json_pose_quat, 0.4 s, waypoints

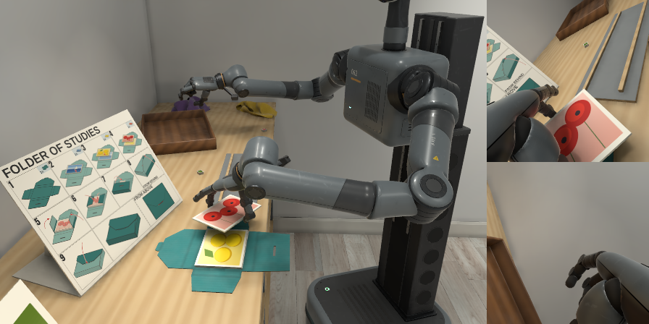R 591 -535 152, 61 -36 -71, 79 27 55, 35, tips 17 11 112, 27 81 113, 6 44 75, -13 40 67. L 574 184 49, 2 -3 -100, -54 84 -4, 96, tips 17 -1 115, 33 -140 100, 6 -118 123, -22 -141 101. Base. Camera 752 1064 585, -21 -89 -40, -97 24 -3
{"right": {"position": [0.591, -0.535, 0.152], "rotation": [0.377, 0.600, 0.702, 0.066], "gripper": 0.035, "thumb": [0.017, 0.011, 0.112], "index": [0.027, 0.081, 0.113], "middle": [0.006, 0.044, 0.075], "ring": [-0.013, 0.040, 0.067]}, "left": {"position": [0.574, 0.184, 0.049], "rotation": [0.004, -0.279, 0.960, -0.019], "gripper": 0.096, "thumb": [0.017, -0.001, 0.115], "index": [0.033, -0.140, 0.100], "middle": [0.006, -0.118, 0.123], "ring": [-0.022, -0.141, 0.101]}, "base": [0.000, 0.000, 0.000]}

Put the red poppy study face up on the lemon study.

{"right": {"position": [0.590, -0.535, 0.152], "index": [0.027, 0.082, 0.113], "ring": [-0.013, 0.040, 0.068]}, "left": {"position": [0.599, 0.257, 0.042], "rotation": [0.011, -0.522, 0.853, -0.017], "thumb": [0.017, -0.005, 0.115], "middle": [0.006, -0.112, 0.125], "ring": [-0.021, -0.141, 0.101]}}
